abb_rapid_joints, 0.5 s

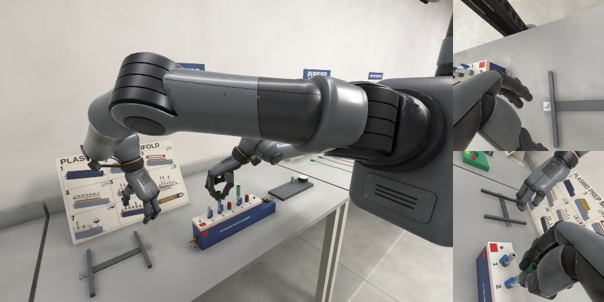R joints 66 9 -74 95 38 -62 44, 444 270 155, 2 6 -100, 53 85 6, 2, tips 17 38 122, 24 55 123, 6 59 123, -13 42 57. L joints 79 86 -110 65 -53 73 22, 527 515 133, 37 23 -90, 67 60 44, 72, tips 17 -2 124, 28 -91 125, 6 -91 125, -13 -41 67. Torso joints 727. Base. Camera -87 522 491, 84 -44 -30, -47 -88 -2
T_ROB_R: MoveAbsJ [65.7,8.8,-73.7,95.4,38.2,-61.7,43.9], vmax, fine, tool0;
T_ROB_R: g_MoveTo 2.4;
T_ROB_R: Set_thumb [16.5,38.2,122.4];
T_ROB_R: Set_index [24.2,54.9,123.3];
T_ROB_R: Set_middle [5.6,59.5,123.5];
T_ROB_R: Set_ring [-13.5,42.1,57.2];
T_ROB_L: MoveAbsJ [79.4,85.5,-109.8,64.6,-52.6,73.2,22.3], vmax, fine, tool0;
T_ROB_L: g_MoveTo 71.9;
T_ROB_L: Set_thumb [16.9,-2.2,123.8];
T_ROB_L: Set_index [27.6,-90.5,124.9];
T_ROB_L: Set_middle [5.6,-90.6,124.8];
T_ROB_L: Set_ring [-13.1,-40.6,66.5];
Set_torso [727.1];
Set_base [0.0,0.0,0.0];

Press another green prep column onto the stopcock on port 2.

T_ROB_R: MoveAbsJ [66.4,9.1,-72.6,96.2,39.2,-62.9,43.7], vmax, fine, tool0;
T_ROB_R: g_MoveTo 0.0;
T_ROB_R: Set_thumb [18.8,54.4,116.1];
T_ROB_R: Set_index [23.5,49.2,121.2];
T_ROB_R: Set_middle [5.6,49.5,118.5];
T_ROB_R: Set_ring [-13.4,42.6,56.6];
T_ROB_L: MoveAbsJ [79.3,85.4,-109.8,64.6,-52.6,73.1,22.3], vmax, fine, tool0;
T_ROB_L: g_MoveTo 72.2;
T_ROB_L: Set_thumb [17.0,-2.3,123.8];
T_ROB_L: Set_index [27.7,-90.7,124.9];
T_ROB_L: Set_middle [5.6,-90.8,124.8];
T_ROB_L: Set_ring [-13.3,-40.6,66.6];
